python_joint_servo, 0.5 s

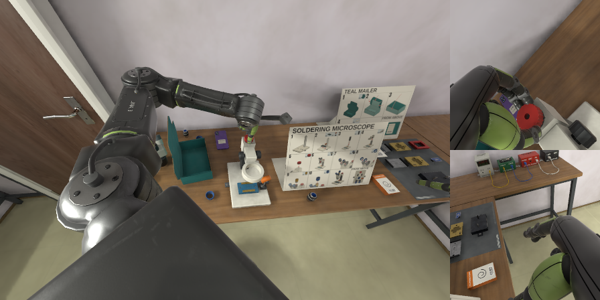R joints 42 24 -25 99 -5 -94 106, 633 -282 272, 66 17 -73, 25 -97 0, 96, tips 15 -11 123, 23 103 125, 7 105 125, -10 40 66, -21 39 59. L joints 91 59 -97 123 50 -89 98, 467 273 235, 1 0 -100, -84 -54 0, 28, tips 17 -25 124, 23 -67 125, 6 -68 125, -10 -41 61, -21 -40 55. Torso joints 459. Base. Head 43 50. Camera 81 53 664, 47 44 -76, 68 -74 0
right.servo_j([0.729, 0.422, -0.440, 1.724, -0.089, -1.634, 1.853])
right.gripper.move(0.096)
right.move_thumb(0.015, -0.011, 0.123)
right.move_index(0.023, 0.103, 0.125)
right.move_middle(0.007, 0.105, 0.125)
right.move_ring(-0.010, 0.040, 0.066)
right.move_little(-0.021, 0.039, 0.059)
left.servo_j([1.590, 1.038, -1.689, 2.147, 0.874, -1.556, 1.715])
left.gripper.move(0.028)
left.move_thumb(0.017, -0.025, 0.124)
left.move_index(0.023, -0.067, 0.125)
left.move_middle(0.006, -0.068, 0.125)
left.move_ring(-0.010, -0.041, 0.061)
left.move_little(-0.021, -0.040, 0.055)
torso.move(0.459)
base.move(0.000, 0.000, 0.000)
head.move(0.743, 0.866)

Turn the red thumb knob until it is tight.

right.servo_j([0.721, 0.422, -0.441, 1.720, -0.092, -1.624, 1.857])
right.move_thumb(0.015, -0.011, 0.124)
right.move_index(0.023, 0.105, 0.125)
right.move_little(-0.021, 0.039, 0.058)
left.servo_j([1.587, 1.114, -1.702, 2.169, 0.851, -1.381, 1.494])
left.gripper.move(0.013)
left.move_thumb(0.013, -0.041, 0.120)
left.move_index(0.023, -0.059, 0.123)
left.move_middle(0.006, -0.060, 0.123)
left.move_ring(-0.010, -0.042, 0.056)
left.move_little(-0.021, -0.041, 0.052)
torso.move(0.463)
